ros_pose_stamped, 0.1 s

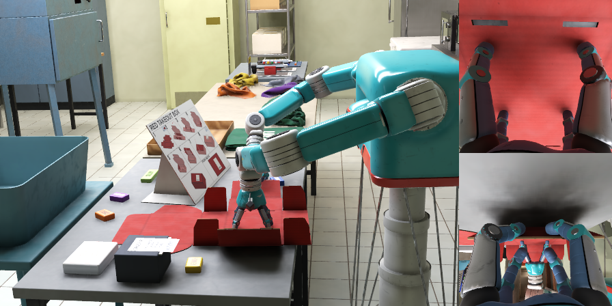R 436 -277 54, -2 68 -73, -71 51 49, 40, tips 0 -27 123, 27 0 123, 0 27 123, -26 0 123. L 434 32 12, 0 0 -100, 69 72 0, 126, tips 0 73 123, 73 0 123, 0 -73 123, -73 0 123. Base. Camera 333 1661 714, 9 -96 -28, -100 -8 -4
right_pose: {position: {x: 0.4363, y: -0.2767, z: 0.0541}, orientation: {x: -0.360, y: 0.857, z: 0.343, w: 0.134}}
right_gripper: {position: 0.0404}
right_thumb: {thumb_x: 0.0000, thumb_y: -0.0272, thumb_z: 0.1233}
right_index: {index_x: 0.0270, index_y: 0.0000, index_z: 0.1233}
right_middle: {middle_x: 0.0000, middle_y: 0.0267, middle_z: 0.1233}
right_ring: {ring_x: -0.0265, ring_y: 0.0000, ring_z: 0.1231}
left_pose: {position: {x: 0.4343, y: 0.0320, z: 0.0124}, orientation: {x: 0.372, y: 0.928, z: -0.001, w: 0.001}}
left_gripper: {position: 0.1261}
left_thumb: {thumb_x: 0.0000, thumb_y: 0.0728, thumb_z: 0.1230}
left_index: {index_x: 0.0728, index_y: 0.0000, index_z: 0.1231}
left_middle: {middle_x: 0.0000, middle_y: -0.0727, middle_z: 0.1233}
left_ring: {ring_x: -0.0727, ring_y: 0.0000, ring_z: 0.1233}
base: {forward: 0.0000, left: 0.0000, turn_left: 0.000}

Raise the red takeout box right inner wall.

right_pose: {position: {x: 0.4377, y: -0.2655, z: 0.0756}, orientation: {x: -0.361, y: 0.864, z: 0.328, w: 0.124}}
right_gripper: {position: 0.0401}
right_thumb: {thumb_x: 0.0000, thumb_y: -0.0266, thumb_z: 0.1232}
right_index: {index_x: 0.0265, index_y: 0.0000, index_z: 0.1235}
right_middle: {middle_x: 0.0000, middle_y: 0.0270, middle_z: 0.1234}
right_ring: {ring_x: -0.0262, ring_y: 0.0000, ring_z: 0.1231}
left_pose: {position: {x: 0.4326, y: 0.0323, z: -0.0010}, orientation: {x: 0.370, y: 0.929, z: 0.000, w: -0.001}}
left_gripper: {position: 0.1173}
left_thumb: {thumb_x: 0.0000, thumb_y: 0.0671, thumb_z: 0.1251}
left_index: {index_x: 0.0648, index_y: 0.0000, index_z: 0.1269}
left_middle: {middle_x: 0.0000, middle_y: -0.0694, middle_z: 0.1243}
left_ring: {ring_x: -0.0697, ring_y: 0.0000, ring_z: 0.1243}
base: {forward: -0.0002, left: 0.0000, turn_left: 0.000}
